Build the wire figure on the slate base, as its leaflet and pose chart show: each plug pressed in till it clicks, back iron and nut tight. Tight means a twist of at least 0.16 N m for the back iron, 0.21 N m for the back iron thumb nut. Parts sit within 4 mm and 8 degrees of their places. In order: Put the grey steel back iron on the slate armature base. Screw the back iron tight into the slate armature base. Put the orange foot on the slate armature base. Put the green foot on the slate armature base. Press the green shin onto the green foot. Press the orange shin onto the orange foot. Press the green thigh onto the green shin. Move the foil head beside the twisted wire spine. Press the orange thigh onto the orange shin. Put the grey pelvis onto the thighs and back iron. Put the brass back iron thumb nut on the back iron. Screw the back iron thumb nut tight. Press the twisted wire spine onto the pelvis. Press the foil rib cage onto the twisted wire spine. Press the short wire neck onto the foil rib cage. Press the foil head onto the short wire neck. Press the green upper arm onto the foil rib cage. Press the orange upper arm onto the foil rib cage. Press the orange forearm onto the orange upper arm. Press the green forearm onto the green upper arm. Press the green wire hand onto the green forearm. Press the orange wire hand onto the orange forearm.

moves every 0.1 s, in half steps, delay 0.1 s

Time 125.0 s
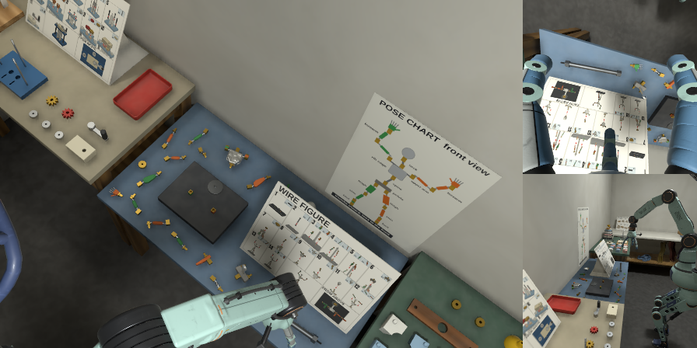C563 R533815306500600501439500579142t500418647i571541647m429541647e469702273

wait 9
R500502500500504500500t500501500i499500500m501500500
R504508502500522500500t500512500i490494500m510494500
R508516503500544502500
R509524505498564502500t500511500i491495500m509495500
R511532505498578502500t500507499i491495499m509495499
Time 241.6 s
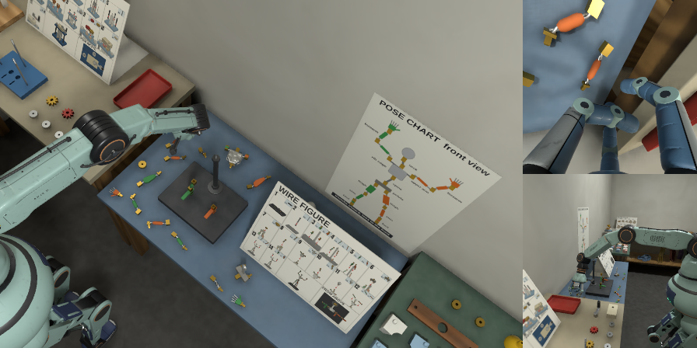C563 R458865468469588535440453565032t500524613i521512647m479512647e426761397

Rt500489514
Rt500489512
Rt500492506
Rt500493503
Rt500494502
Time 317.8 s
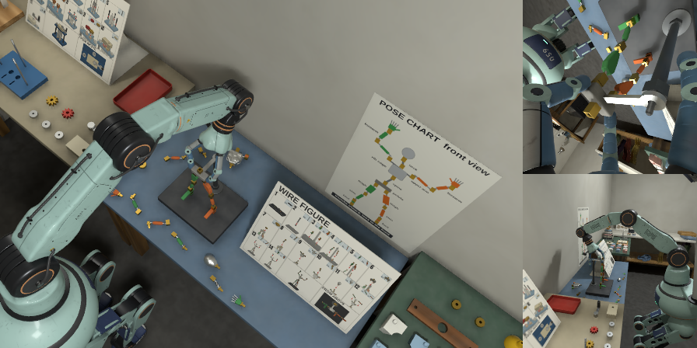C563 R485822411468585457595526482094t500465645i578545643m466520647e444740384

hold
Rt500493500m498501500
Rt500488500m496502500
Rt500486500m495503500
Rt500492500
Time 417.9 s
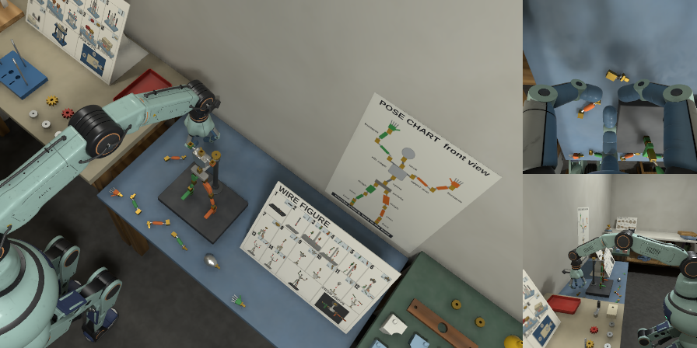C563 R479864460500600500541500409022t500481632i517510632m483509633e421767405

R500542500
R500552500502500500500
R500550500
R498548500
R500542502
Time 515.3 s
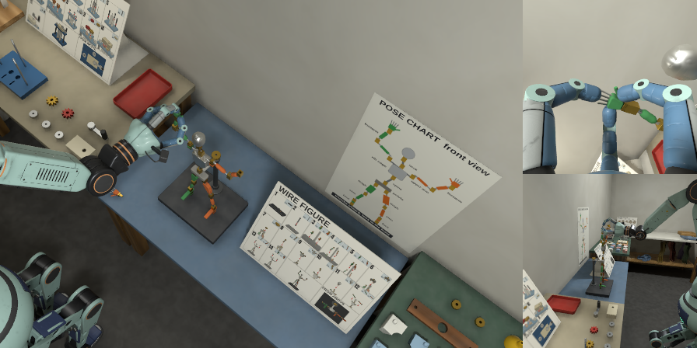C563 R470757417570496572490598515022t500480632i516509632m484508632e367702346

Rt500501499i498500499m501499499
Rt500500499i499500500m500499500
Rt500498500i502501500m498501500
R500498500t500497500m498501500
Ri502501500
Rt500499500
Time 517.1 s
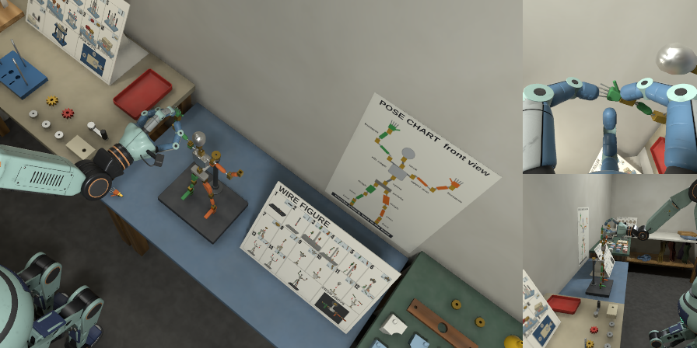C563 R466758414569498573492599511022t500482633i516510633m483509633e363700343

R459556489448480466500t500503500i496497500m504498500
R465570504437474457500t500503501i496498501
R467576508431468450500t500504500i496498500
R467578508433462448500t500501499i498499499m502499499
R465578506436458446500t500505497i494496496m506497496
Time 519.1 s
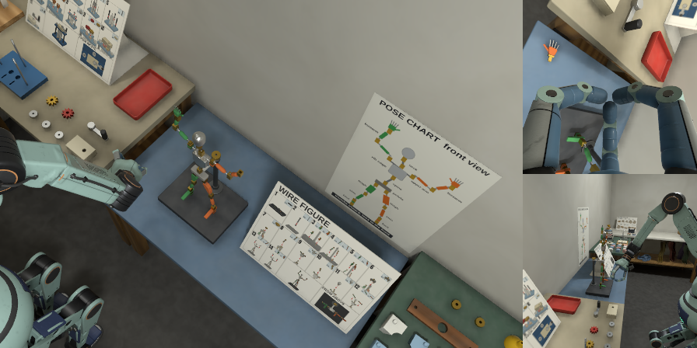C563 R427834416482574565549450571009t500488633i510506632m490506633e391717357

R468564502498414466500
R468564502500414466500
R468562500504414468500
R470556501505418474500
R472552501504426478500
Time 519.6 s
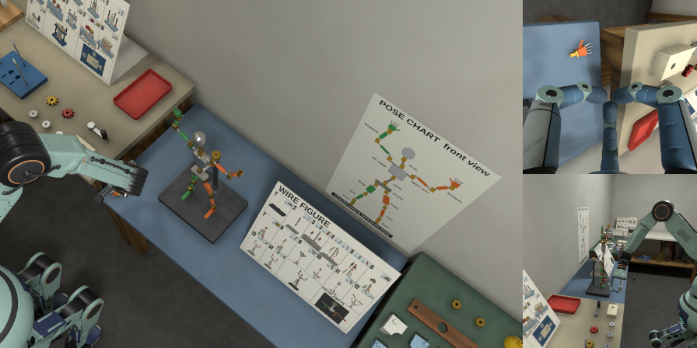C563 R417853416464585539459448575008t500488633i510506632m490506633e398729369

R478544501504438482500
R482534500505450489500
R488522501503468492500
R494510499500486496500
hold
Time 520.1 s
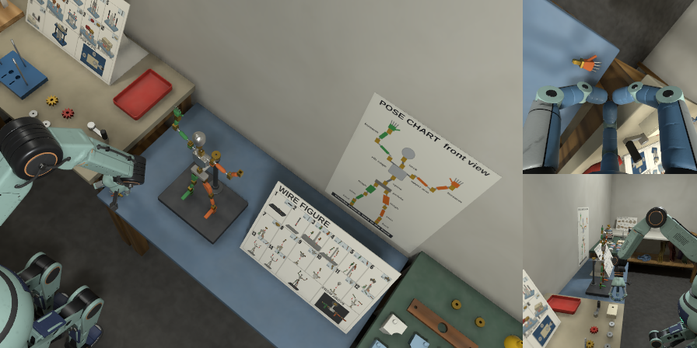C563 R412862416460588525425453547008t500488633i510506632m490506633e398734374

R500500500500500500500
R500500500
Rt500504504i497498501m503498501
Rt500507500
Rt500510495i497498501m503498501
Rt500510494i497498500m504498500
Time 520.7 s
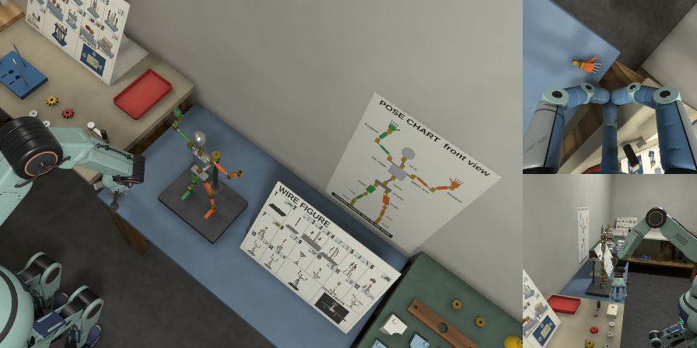C563 R411863416460588524424453545002t500492634i508505633m492505634e398734374

Rt500510494i497498500m504498500
Rt500510494i497497500m503497500
Rt500510494i497497501m503497501
hold
Rt500510494
Rt500510494i497497501m503496501
hold
Rt500510494
Rt500510494i497496501m502497501
R498510502m501497501
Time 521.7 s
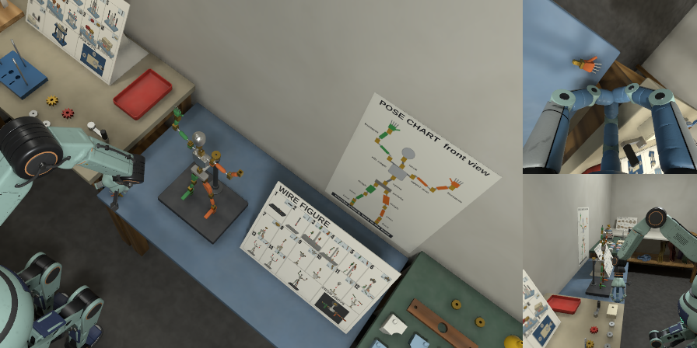C563 R411863416460588524424453545000t500497636i507506639m493506639e398734374

R493528505t500510494i498497501m501497501
R491542507i499497501m500497501
R491546507t500510493i500497501m500497501
R491544507t500511492i500497501m500498501
R491540507502500500500t500511490i500498501m500498501
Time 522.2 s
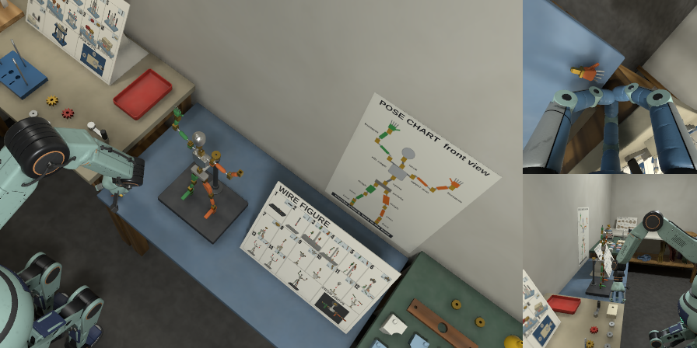C563 R410870417459588524424453545000t500499638i508507642m492507642e401740377

R492534503t500511489i500498501m500498501
R494524503t500511489i500498501m500498501
R496516502t500511489i500498501m500498501
Rt500509490m499499502
Rt500508492i501500502m498500502
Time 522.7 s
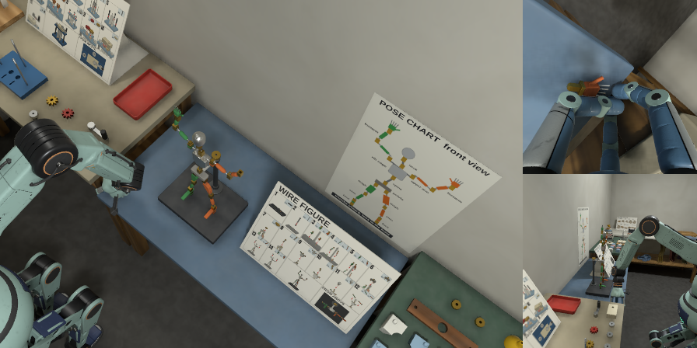C563 R408879419459588524424453545007t500511626i510506644m490506644e402746380

Rt500508491i502500502
Rt500508492
R506500497t500507491
R519500488
R532500482
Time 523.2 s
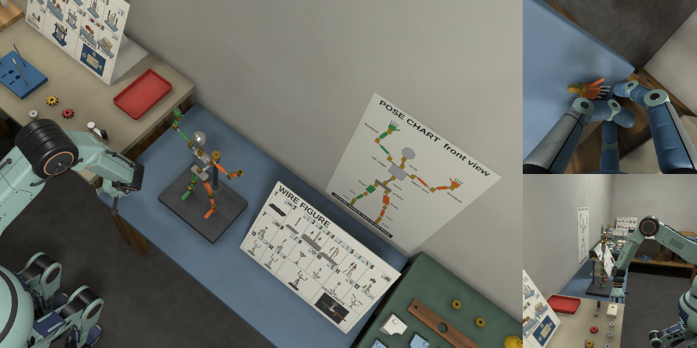C563 R408879418459588524424453545018t500524613i512507647m489506646e403746380

R543500477t500501497
R547500473t500501497
R547500473t500501497
R543500475t500501497
R537500478t500501497
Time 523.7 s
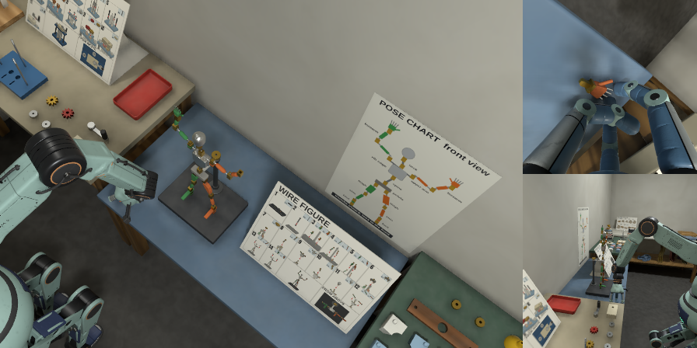C563 R420879412459588524424453545020t500526607i512507647m489507646e408748375

R522498486t500501497
R504490498t500501497
R496474504t500501497
R494454503t500500497
R496456502t500500498
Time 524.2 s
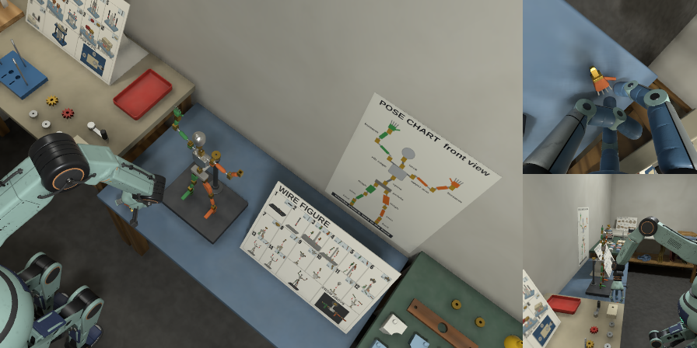C563 R424875409459588524424453545021t500528602i512507647m489506646e408744372

R498478500t500501500
Rt500501500
Rt500499498
Rt500499500
R500494500t500499499
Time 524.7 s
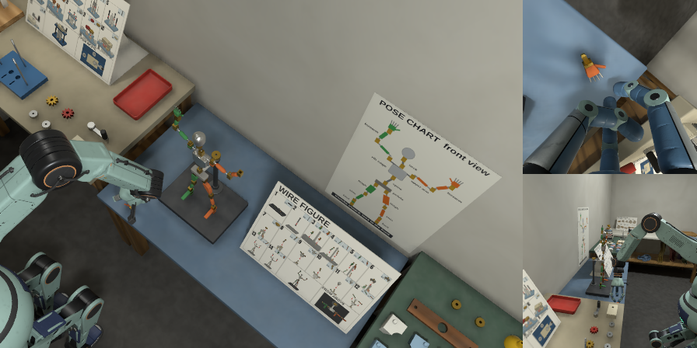C563 R424870409459588524424453545021t500528600i512507647m489506646e407742372

R500486502t500499498
R500480500t500500498
R500476500
R500482500t500500501
R500492500
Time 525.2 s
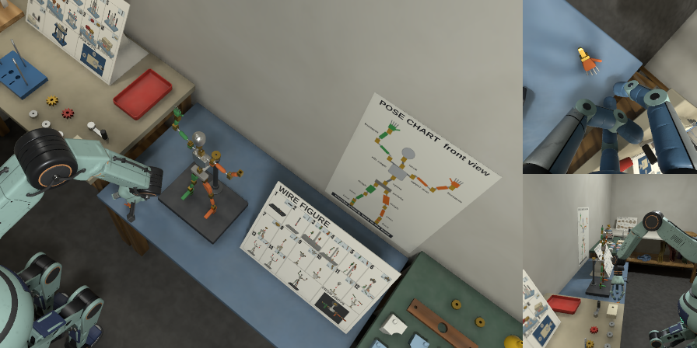C563 R424866409460588524424453545020t500527598i512507647m489506646e406739371

R500498500t500501502
Rt500501501
Rt500500498
Rt500495510i503502500m496502500
Rt500495513
Rt500495513i503502500
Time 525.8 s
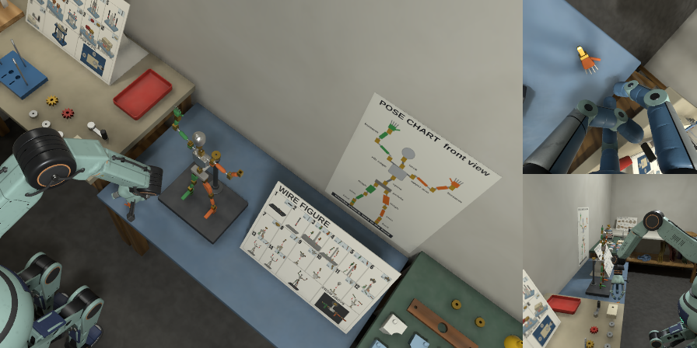C563 R424865409459588524424453545021t500526604i513507647m487507646e405739371

Rt500494510i504502499m497502499
Rt500494508i504502499m497502499
Rt500494508m496502499
Rt500493508i505503500m495503501
Rt500493508i505503501m494504501
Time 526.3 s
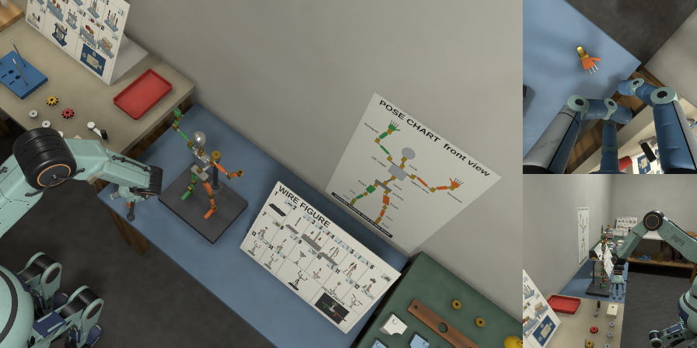C563 R424865409459588524424453545023t500518619i517510646m483510645e405739371

Rt500492507i506504501m494504501
Rt500492507
Rt500492507
Rt500492505
Rt500495501
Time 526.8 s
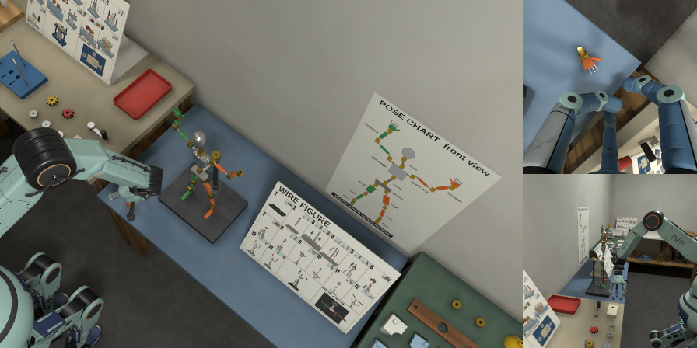C563 R424865409459588524424453545025t500505632i524514647m476514646e405739371

R500500500494510501500t500472501i502501489m498501489
R500500500484526502500t500474500
R500498500473544505500i501500489m500500489
R500498498467558506500t500489500i500500494m501500494
R500500498463568506500
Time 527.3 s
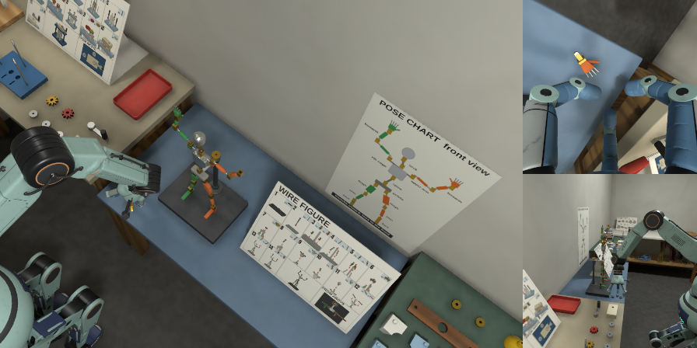C563 R424865409462590522436457563036t500479633i524514636m475514636e404738371

R500500498461574506500t500496500
R500498498461578504500
R500498500464580502500t500500499
R500498498466580500500
R500500498468580500500
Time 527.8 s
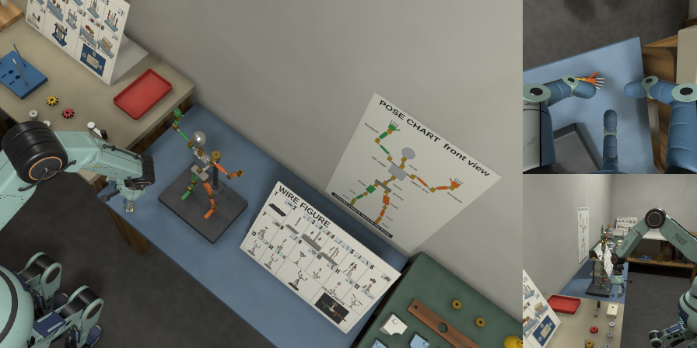C563 R424865408470595513504487599038t500473633i524514633m477514633e400735373

R500498498470582499500
R500498498472582497500
R502498498472584497500
R500500498476582495500
R500500500479584494500
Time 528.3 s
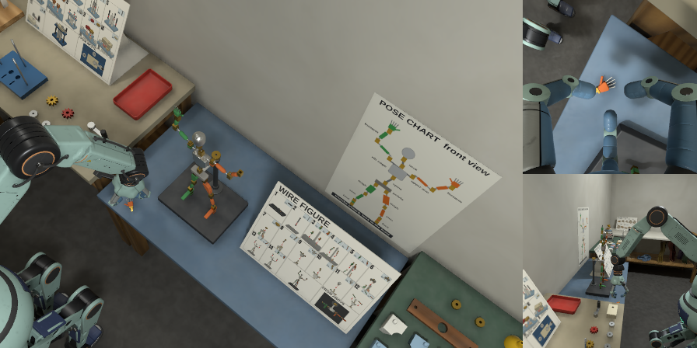C563 R424865408478597507567509574038t500473632i524514633m477514633e397733374

R500498500481584494500
R500498498481584494500
R500498498483584494500
R500500498487586492500
R500500498489586491500
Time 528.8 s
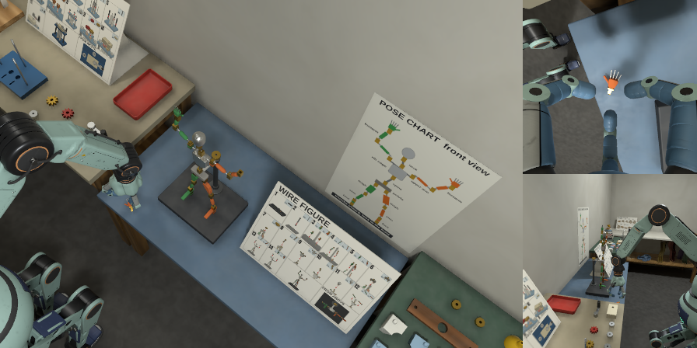C563 R425864407487599503599513503038t500473632i524514633m477514633e394731375

R500498498489584491500
R500498498491582491500
R500498498493580491500
R500498500497570494500
R500500500499558494500
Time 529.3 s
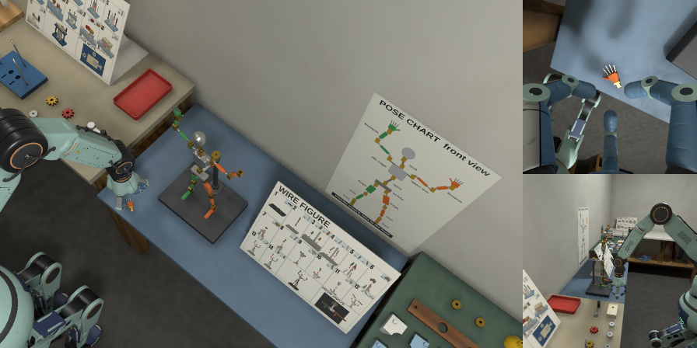C563 R425864407496600500573503431038t500473632i524514633m477514633e391729375

R500500498499548494500
R500500498498532496500
hold
hold
R500500502500500500500
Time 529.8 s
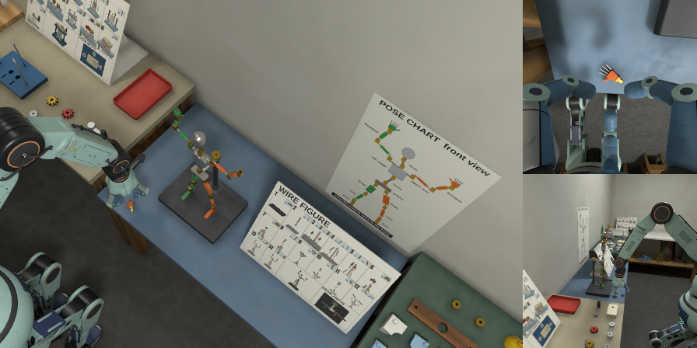C563 R425864406500600500543500410038t500473632i524514633m477514633e390728375

hold
R500500500
R500510500
R500530500
R500546502500502500500
R500552504
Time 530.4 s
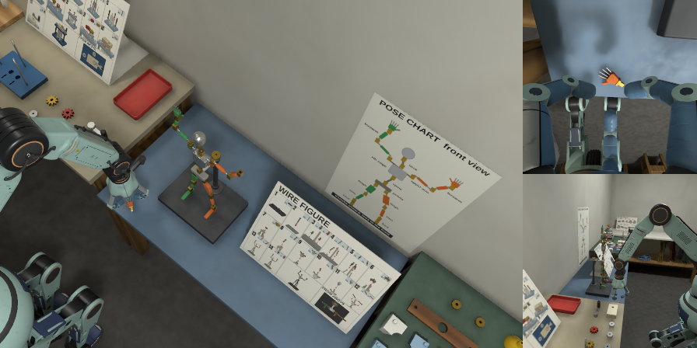C563 R425868407500600500543500409038t500473632i524514633m477514633e392730377

R500550502
R500544500
R500536500
R500526500
R500518500
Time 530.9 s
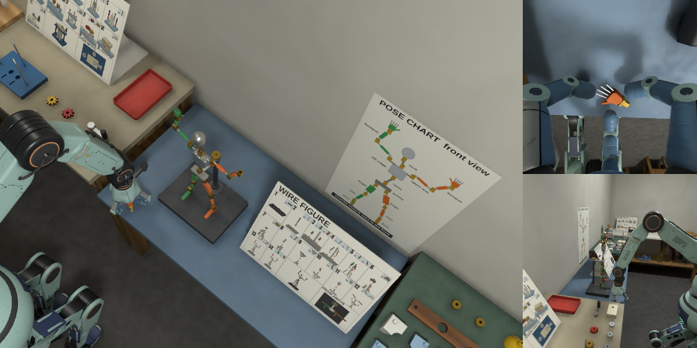C563 R425880407500600500542500409038t500473632i524514633m477514633e396739381

hold
hold
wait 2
Rt500505500i495497500m504497500
hold
Rm504497500
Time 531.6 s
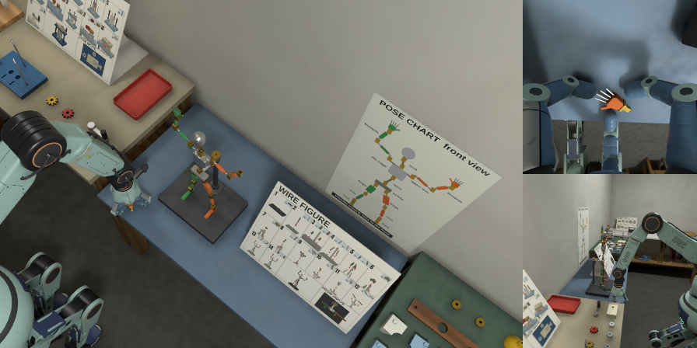C563 R425882407500600500542500409034t500475632i522513633m479513633e397741382

Rt500503501i495497500m504497500
Rt500503500i495497500m504497500
Ri495497500m505497500
Rt500498500i495497500m500500499
Rt500500499i499499499m501499499
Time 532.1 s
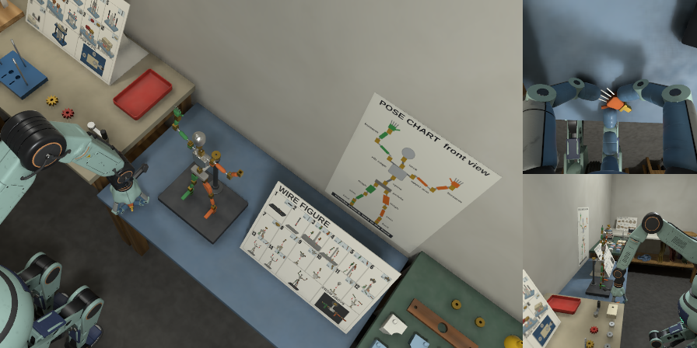C563 R425882407500600500542500409023t500479633i516509633m483510633e397741382

Rt500503498i495498496m505497496
Rt500507496i493496494m509495495
hold
Rt500506497
hold
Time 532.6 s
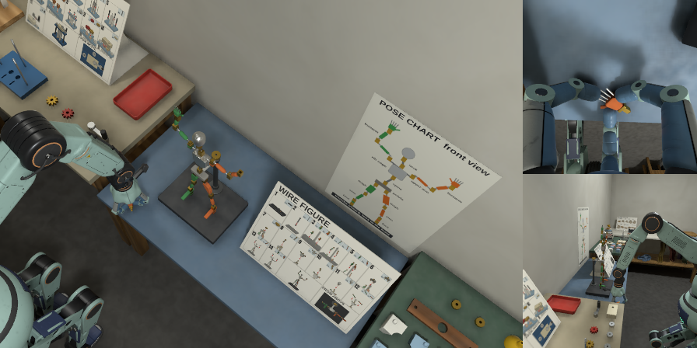C563 R425882407500600500542500409022t500479632i514508632m483509632e397741382

hold
hold
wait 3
R500496500
R500488500
R500478500
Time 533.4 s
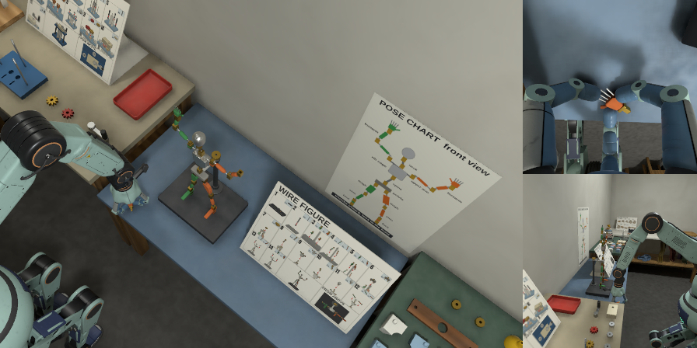C563 R425881407500600500542500409022t500479632i514508632m483509632e397741382

R500470500
R500468500
R500480500500500502500
hold
R502500500
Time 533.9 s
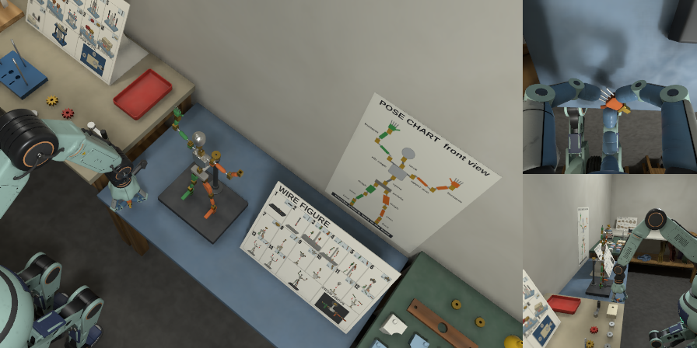C563 R425875407500600500542500409022t500479632i514508632m483509632e395736380

Ri494496496m507494496
R502494500500502500500
R511470495504508500500
R525442491508516503500t500503498i497498498m504496497
R544416483513526508500
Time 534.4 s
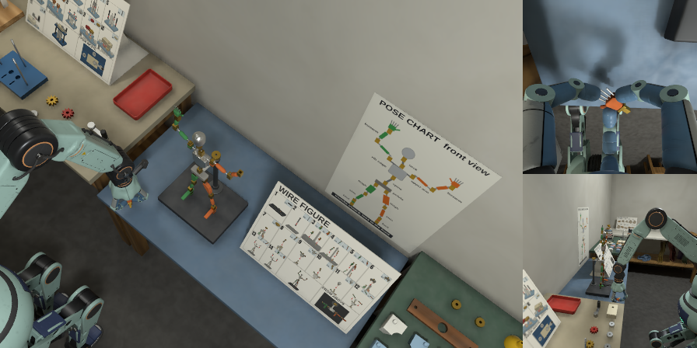C563 R427870407499600502538502407022t500479632i514508632m483509633e394731376

R559404479521536512500
R569394476529540513500
R573392476533540512500t500504498
R573390476539538510500
R575390474543536507500
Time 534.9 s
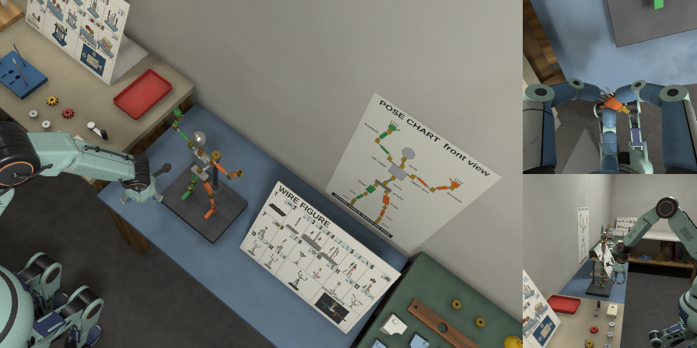C563 R444843401494596528504528404022t500479632i514508632m483509632e393718357

R577392475546534503500i498498498
R575394476548530499500
R575394478549524494500
R575394480550522490500
R575396480552522486500
